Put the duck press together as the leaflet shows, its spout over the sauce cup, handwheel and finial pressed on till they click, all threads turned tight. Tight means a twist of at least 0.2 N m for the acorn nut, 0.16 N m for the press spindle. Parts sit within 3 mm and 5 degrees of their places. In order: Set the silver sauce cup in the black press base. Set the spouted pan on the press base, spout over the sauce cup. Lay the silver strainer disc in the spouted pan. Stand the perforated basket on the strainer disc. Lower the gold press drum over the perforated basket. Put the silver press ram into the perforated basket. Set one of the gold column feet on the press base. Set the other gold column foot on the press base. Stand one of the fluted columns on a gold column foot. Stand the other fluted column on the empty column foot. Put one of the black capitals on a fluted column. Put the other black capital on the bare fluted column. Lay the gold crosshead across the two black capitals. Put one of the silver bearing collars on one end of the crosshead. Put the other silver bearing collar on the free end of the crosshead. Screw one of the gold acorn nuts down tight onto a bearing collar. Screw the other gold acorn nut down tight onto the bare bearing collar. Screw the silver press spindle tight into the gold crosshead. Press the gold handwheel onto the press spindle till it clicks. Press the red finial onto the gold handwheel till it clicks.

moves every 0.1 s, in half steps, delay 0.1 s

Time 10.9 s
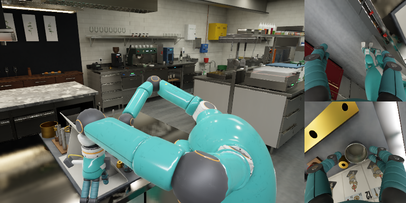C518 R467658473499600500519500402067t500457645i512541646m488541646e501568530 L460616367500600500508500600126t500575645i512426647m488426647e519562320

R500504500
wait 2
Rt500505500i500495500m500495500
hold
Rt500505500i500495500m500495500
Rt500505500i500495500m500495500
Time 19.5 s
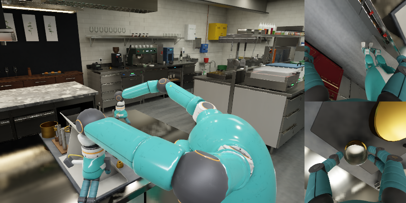C518 R446653565500600501400500507064t500459645i512540647m488540647e518576556 L460616367500600500508500600126t500601626i512398629m488398629e519562320

hold
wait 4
R500492500
R500474500
R505454495
R513438485
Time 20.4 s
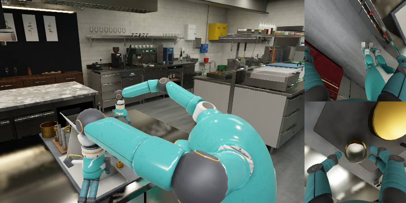C518 R447648564499600501400499507067t500457645i512542646m488541647e519573556 L460616367500600500508500600126t500601626i512398629m488398629e519562320

R526434470e531456503
R539436452
R547440442
R550446438
R549450436
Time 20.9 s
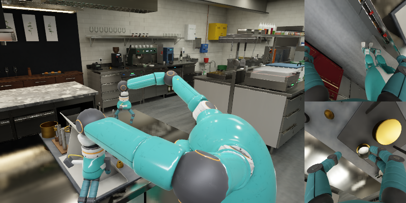C518 R457631552499600501400499507067t500457645i512542646m488541647e530563559 L460616366500600500508500600126t500601626i512398629m488398629e519562320

R549452436
R551454435e538476506
R551456435e535474502
R546460440
R540466450
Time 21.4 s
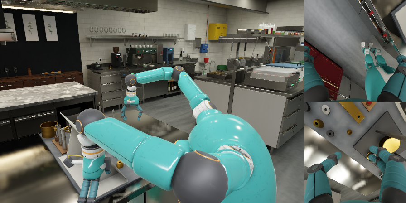C518 R471619534499600501400499507067t500457645i512542646m488541647e540556560 L460616366500600500508500600126t500601626i512398629m488398629e519562320

R530476460
R521484473
R513490483498500500500
hold
hold
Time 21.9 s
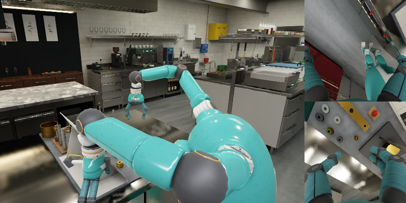C518 R476615528499600500400499507067t500457645i512542646m488541647e543555560 L460616366500600500508500600126t500601626i512398629m488398629e519562320

R500500500
hold
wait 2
B496498498
B490494494
B484488489
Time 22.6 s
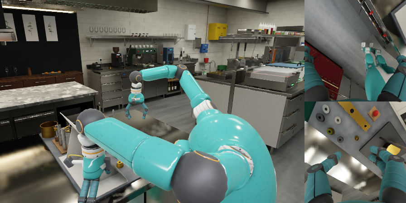C518 R478615529500600500400499508067t500457645i512542646m488541647e545555561 L461616368500600500509500600126t500601626i512398629m488398629e520562321

B478483484
B471479480
B466476477
B461473474
B457470471
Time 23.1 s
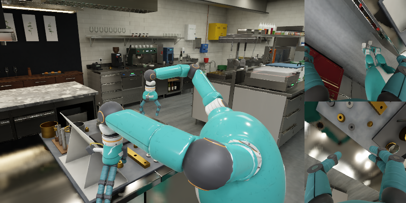C518 R503615546499600500401499515067t500457645i512542646m488541647e572555573 L473616387500600500517500599126t500601626i512398629m488398629e528562336

B454467469
B451466468
B450465466
B449464466
B449464466
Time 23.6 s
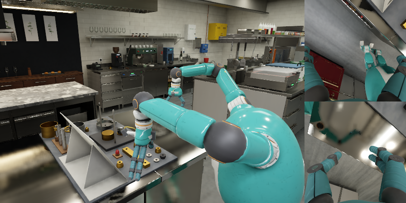C518 R545615569499600500404499528067t500457645i512542646m488541647e618555587 L497616414500600500529500596126t500601626i512398629m488398629e544562357

B450466467
B453468468
B456469470
B460471473
B465475476
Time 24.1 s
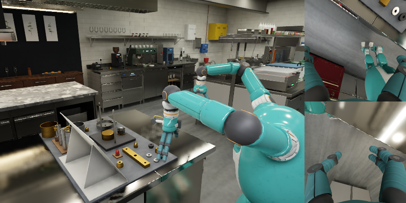C518 R588615585499600500408499539067t500457645i512542646m488541647e662555595 L522616438500600500540500592126t500601626i512398629m488398629e562562375

B470478479
B475482483
B481487488
B488491492
hold
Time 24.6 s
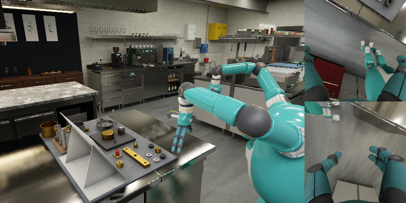C518 R610615591499600500410499544067t500457645i512542646m488541647e684555597 L535616448500600500545500589126t500601626i512398629m488398629e571562383

B500497497
B504494494
B507489488
B510484483
B512479478
